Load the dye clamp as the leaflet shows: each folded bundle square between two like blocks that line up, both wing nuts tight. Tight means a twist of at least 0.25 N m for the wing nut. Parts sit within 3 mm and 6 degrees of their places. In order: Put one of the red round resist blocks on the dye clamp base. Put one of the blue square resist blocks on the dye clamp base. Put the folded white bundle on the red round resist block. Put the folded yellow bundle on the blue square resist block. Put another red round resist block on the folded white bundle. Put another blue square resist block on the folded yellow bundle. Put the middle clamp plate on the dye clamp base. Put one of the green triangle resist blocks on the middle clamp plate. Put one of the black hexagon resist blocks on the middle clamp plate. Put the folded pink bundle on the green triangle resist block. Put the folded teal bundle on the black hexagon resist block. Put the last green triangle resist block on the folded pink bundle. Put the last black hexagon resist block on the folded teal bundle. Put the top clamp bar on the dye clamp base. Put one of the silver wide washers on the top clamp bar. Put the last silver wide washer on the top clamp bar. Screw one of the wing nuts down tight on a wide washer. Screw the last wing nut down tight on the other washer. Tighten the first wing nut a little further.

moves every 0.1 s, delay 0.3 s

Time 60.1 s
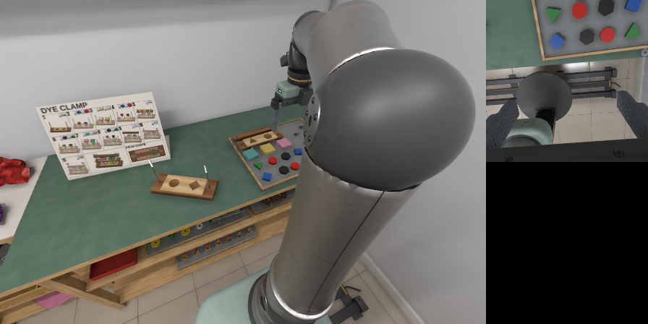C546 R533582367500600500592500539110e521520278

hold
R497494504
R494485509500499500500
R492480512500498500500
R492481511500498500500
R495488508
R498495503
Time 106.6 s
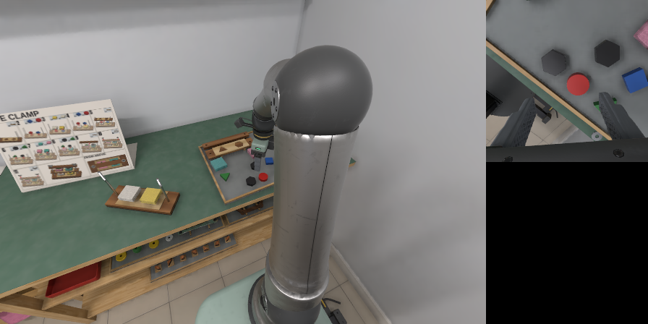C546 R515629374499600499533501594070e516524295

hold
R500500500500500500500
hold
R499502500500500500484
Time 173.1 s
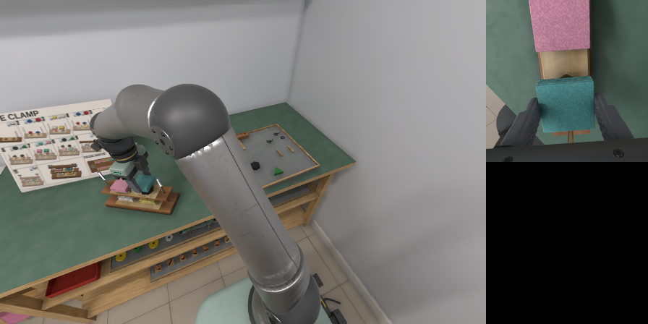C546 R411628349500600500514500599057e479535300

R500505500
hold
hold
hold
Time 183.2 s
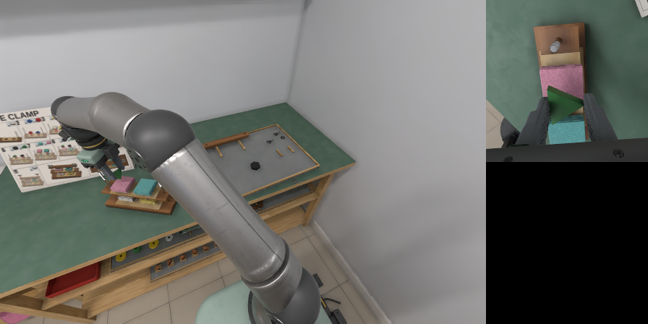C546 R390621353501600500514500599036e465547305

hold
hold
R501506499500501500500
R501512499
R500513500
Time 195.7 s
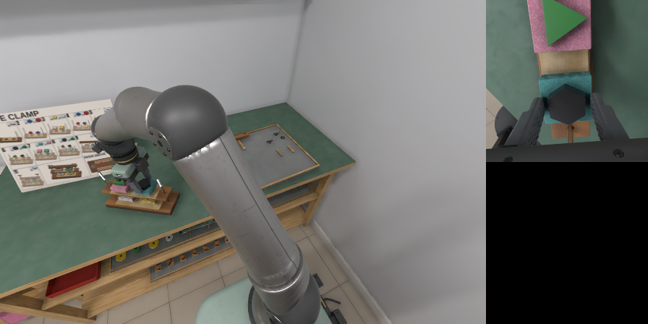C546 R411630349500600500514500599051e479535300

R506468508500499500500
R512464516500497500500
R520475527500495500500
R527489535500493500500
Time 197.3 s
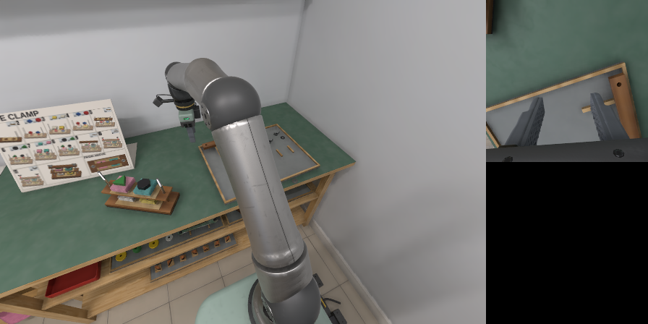C546 R449615399500600500481500598051e491540319

R530502540500492500500
R530502541500492500500
R528503539501493500500
R526505534501494500500
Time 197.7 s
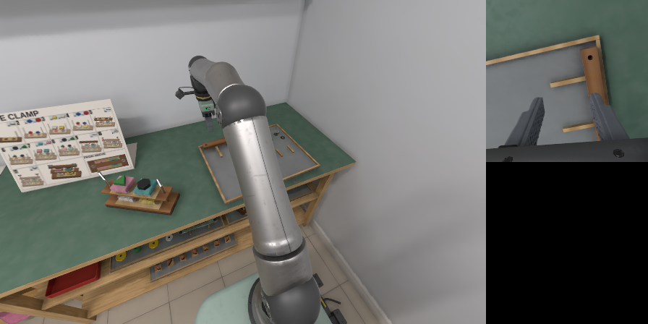C546 R463616417500600500469500595051e495548331

R517509523500496500500
R508513512500498500500
R503509504
hold
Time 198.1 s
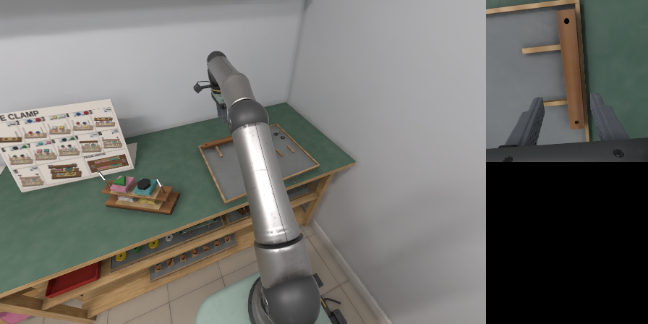C546 R475618432500600500459500591051e499563344

hold
hold
R499511500500500500495
R499524500
R499536501
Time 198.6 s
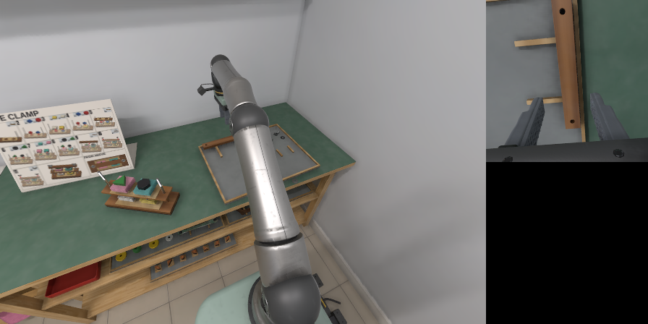C546 R477621434500600500458500591051e500567347

R500543501
R500545501
R500540500
R499531500
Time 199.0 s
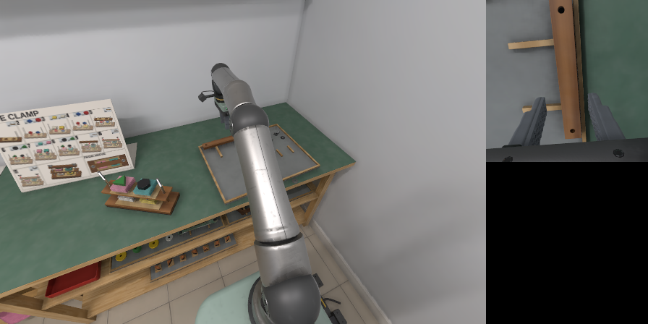C546 R476630435500600500458500591046e500568348

R500522500
R500511500
R500503500
hold
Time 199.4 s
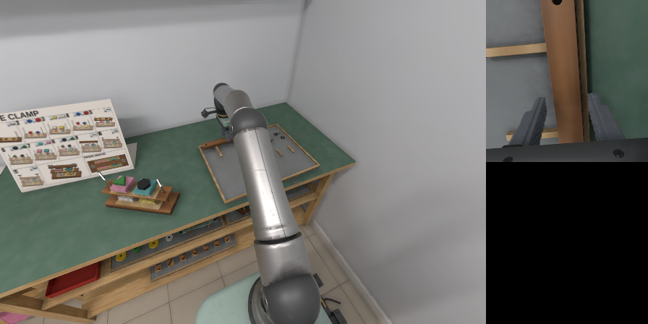C546 R476648435500600500458500591046e500571349

hold
R500500500500500500476
hold
hold
hold
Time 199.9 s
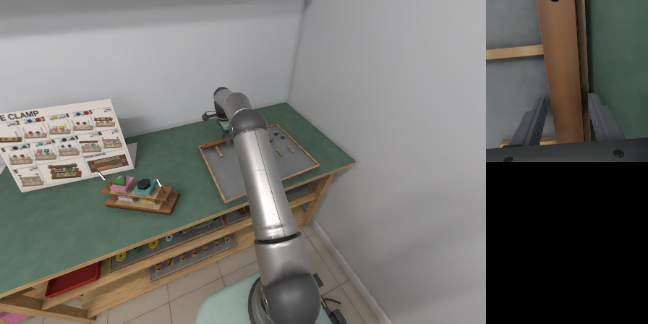C546 R476651435500600500458500591046e500572350

R500498500
R500491500
R500482500
R500474500
R500471500
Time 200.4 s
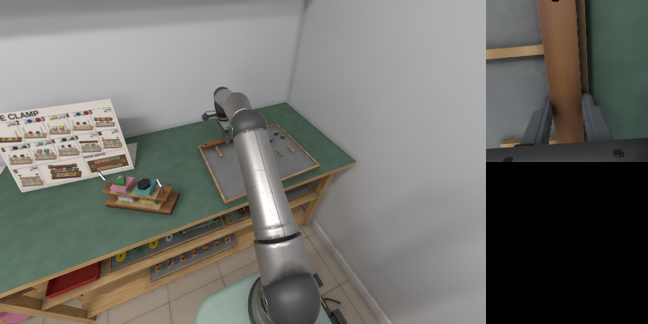C546 R476650435500600500458500591031e500572350

R500475500
R500483500
R500491500
hold
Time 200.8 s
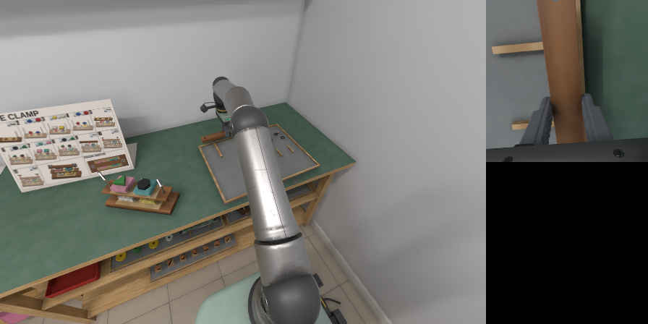C546 R476639435500600500458500591031e500569348

hold
hold
R493495492500501500500
R486490483500503500500
R478484475501505500500
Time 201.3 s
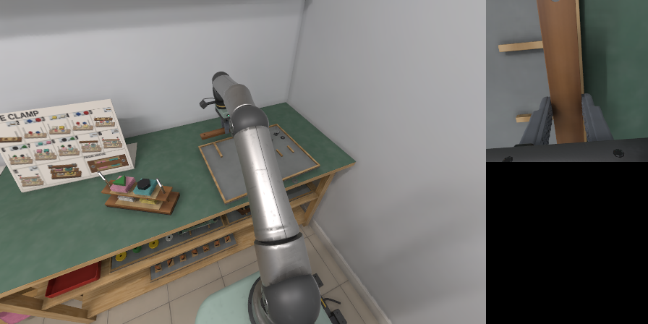C546 R476636435500600500458500591031e500569348

R474481470500506500500e487471476
R471478466500506500500
R470478465499507500500
R470478466499507500500
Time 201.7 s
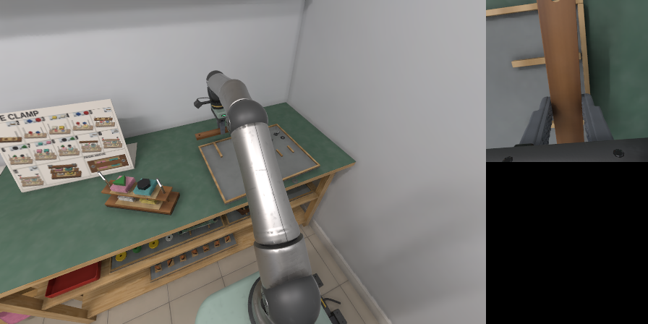C546 R472633430500600500461500592031e498561343

R470479466500507500500
R469480464500507500500
R469481464499507500500
R468484464499507500500
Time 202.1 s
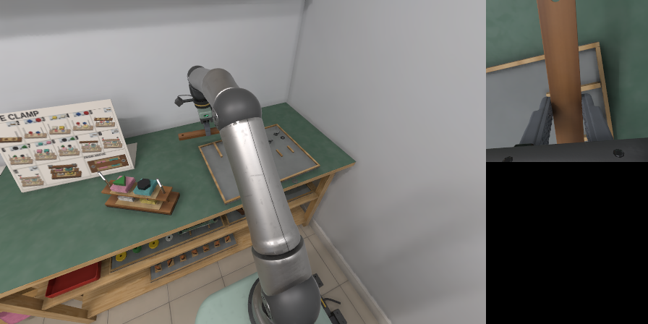C546 R457622413500600500472500596031e493549331

R468487463500507500500
R467490462500507500500
R467492463500507500500
R467494462500507500500
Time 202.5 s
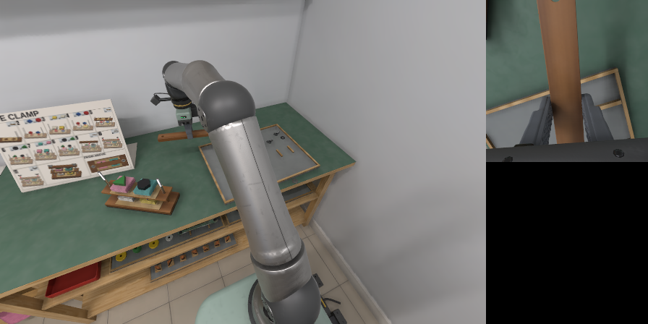C546 R445615399500600500482500598031e489542320

R467495462499508500500
R466497462499508500500
R466497462500507500500
R467497462500507500500
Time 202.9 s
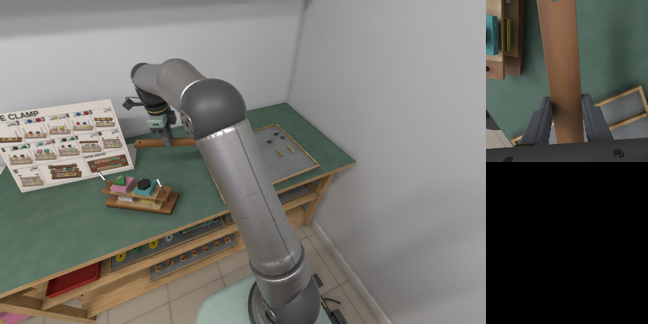C546 R428611380500600501494499600031e485537311

R467498463500507500500
R469501464500507500500
R473505468500506500500
R483511481499504501500
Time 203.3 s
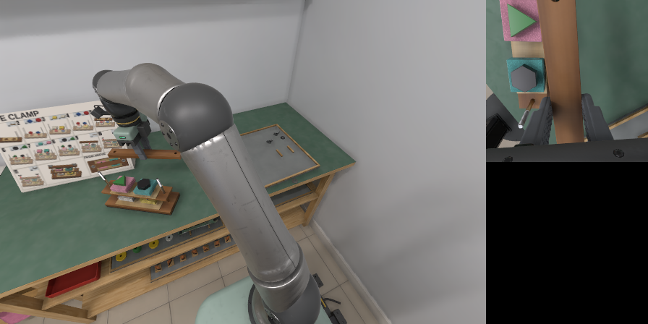C546 R413609363500600500506500600031e480536304

R493515492
R498511498
hold
hold
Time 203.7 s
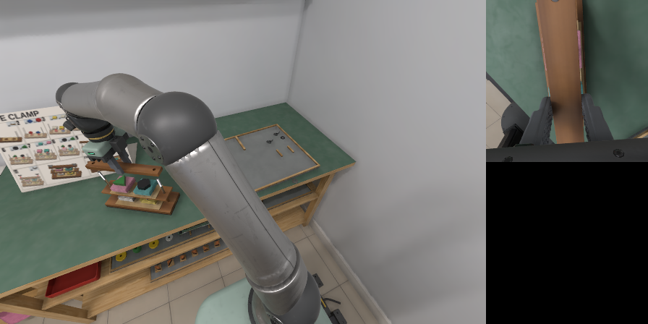C546 R401612351500600500515500599031e475537300

hold
R500503501
R501506501
R501507501
R500506500
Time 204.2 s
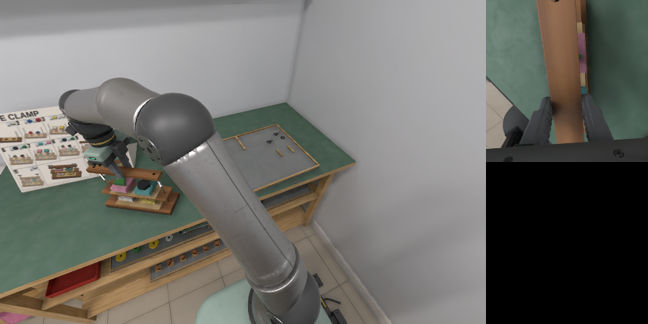C546 R401615350499600500515500599031e474538300

R500506500
R500505500
R500503500
hold
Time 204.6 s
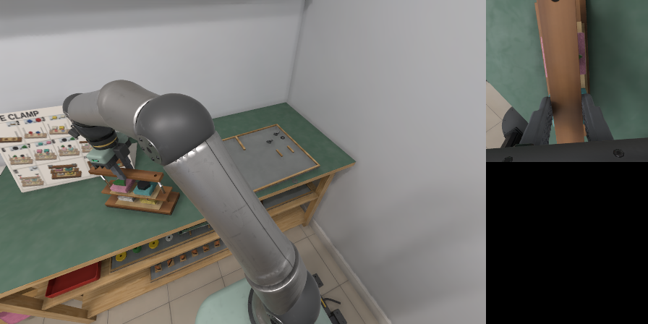C546 R401617350499600500515500599031e474538301

hold
R500494500
R500488500
R500487500
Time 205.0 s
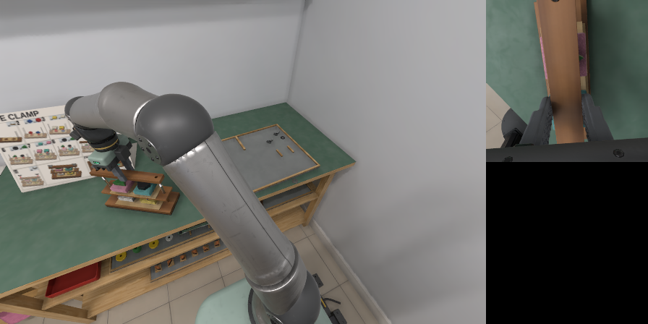C546 R401619350499600500515500599031e474538301

R500489500
R500493500
hold
hold
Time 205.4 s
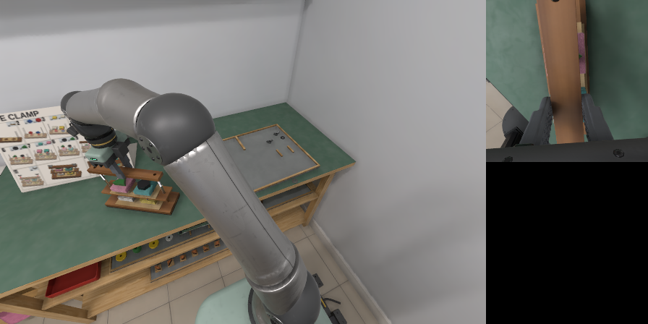C546 R401616350499600500515500599031e474538300

R500505500
R500509500
R500509500
R500508500
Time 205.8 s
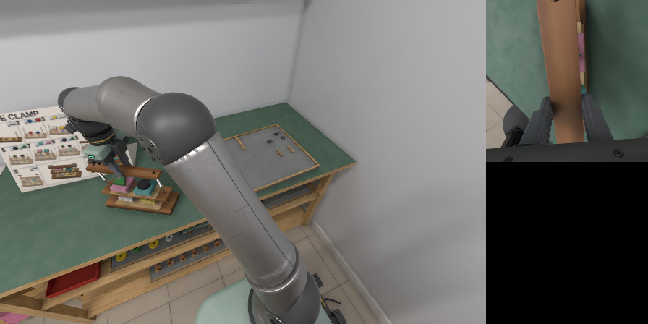C546 R401613350499600500515500599031e474537300

R500508500
R500507500
R500504500
hold
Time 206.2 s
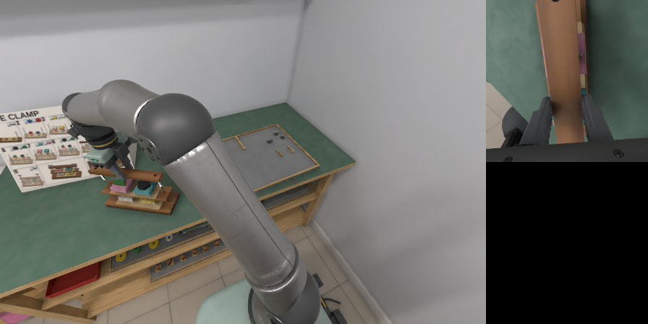C546 R401617350499600500515500599031e474538301

hold
R500509500
R500517500
R500517500e494503499
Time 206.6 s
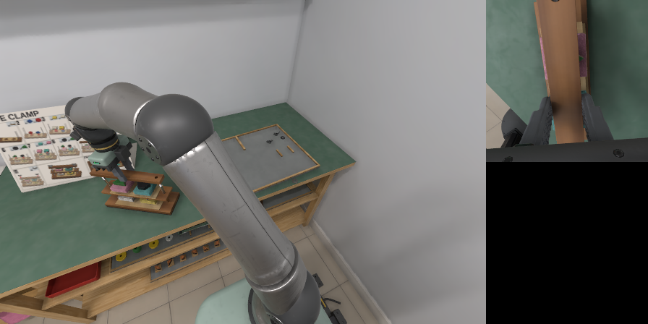C546 R401619350499600500515500599031e473538301

R500511500
R500506500501500500500
hold
hold
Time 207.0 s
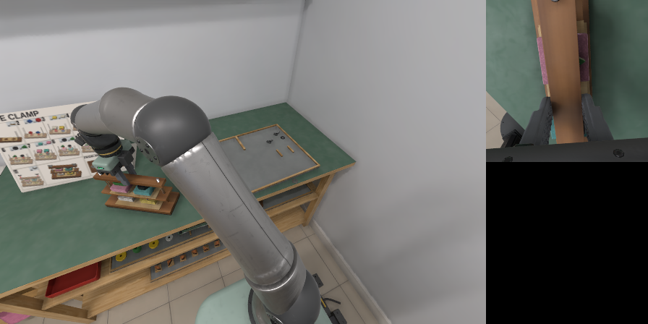C546 R401625350500600500515500599031e472539301

hold
R500501500500500500514
R500501500500500500513
hold
hold
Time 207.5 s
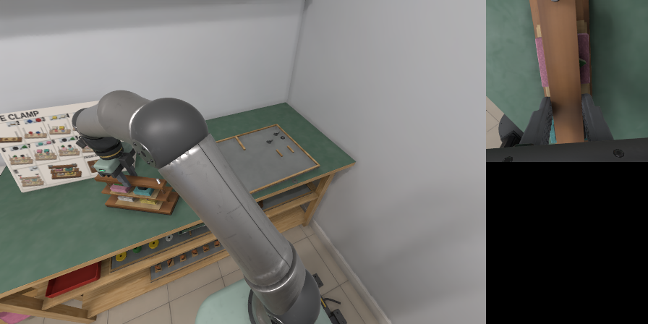C546 R401626350500600500515500599031e471540301

R500493500
R501481500
R511472502500502500500
R525469504500505500500
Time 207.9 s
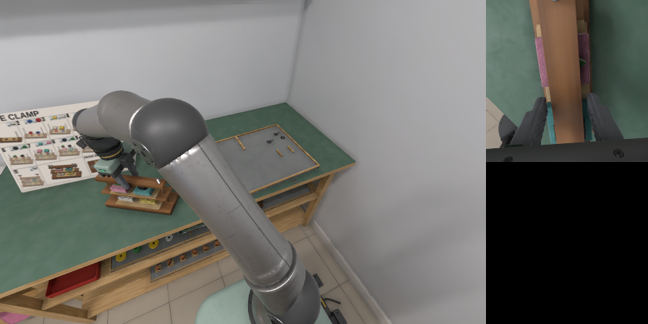C546 R401626350500600500515500599044e471540301

R538476506500508500500
R548488508500509500500
R553497509500510500500
R554500509500510500500
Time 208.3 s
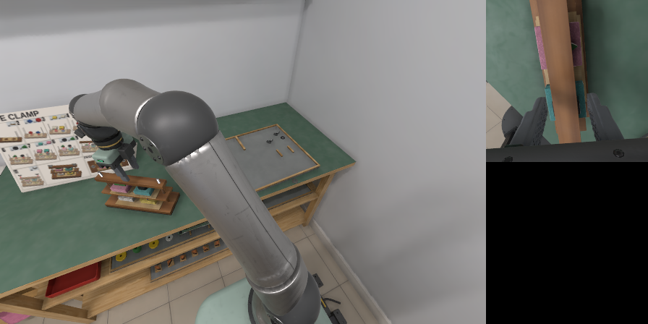C546 R406616351500600501519499598044e477535298

R553502508499510499500
R553504508499511499500
R552506509500511500500
R553507509500510500500
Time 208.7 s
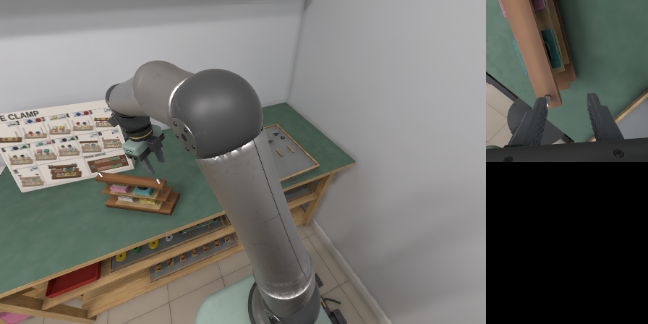C546 R429613354499600501533499594044e491527293

R552508509500510499500
R552509508500510499500
R552511508500510500500
R552512508500510500500
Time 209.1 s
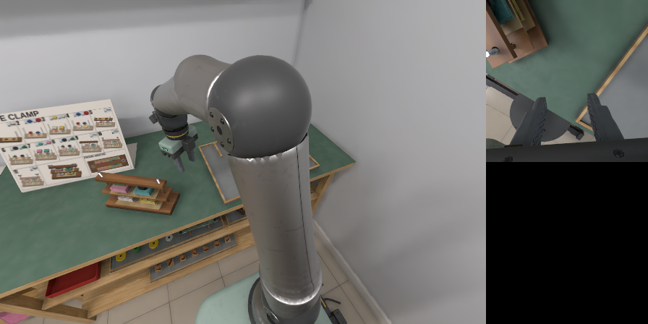C546 R452615358499600500548500588044e501524289

R552511508500510499500
R552511509500510499500
R552512509500510500500
R552512509500511500500
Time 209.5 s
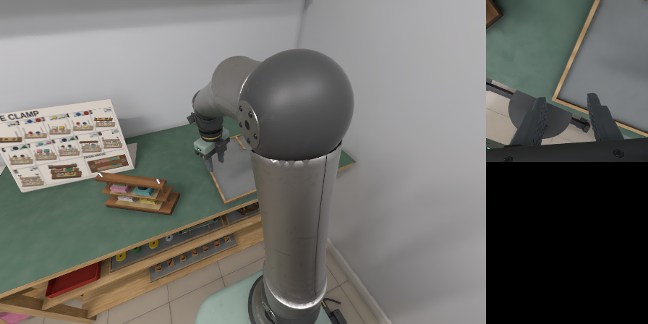C546 R476620362500600500561500579044e508522287

R552511508500510500500
R552511508500510499500
R552512508500510499500
R551512509500510500500
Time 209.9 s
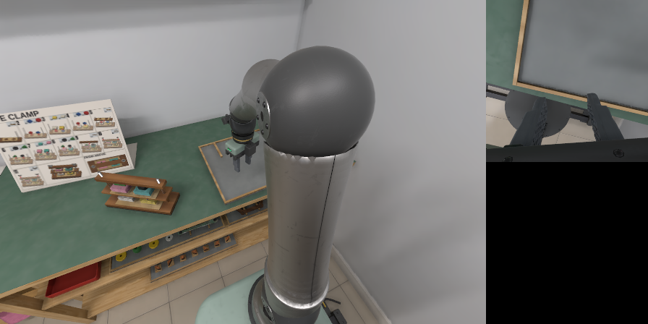C546 R499625365500600500573500568044e512522288

R552512508500510500500
R552511508501510499500
R550512509501510499500
R548513508500510500500
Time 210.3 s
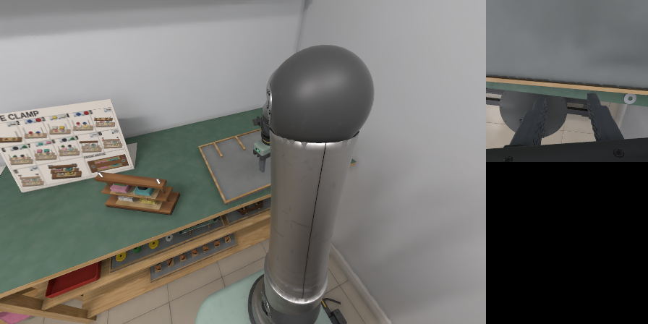C546 R523631369500600500583500556044e515523293

R537515506500507500500e504509523
R520517503500504500500
R507515501
R502507500
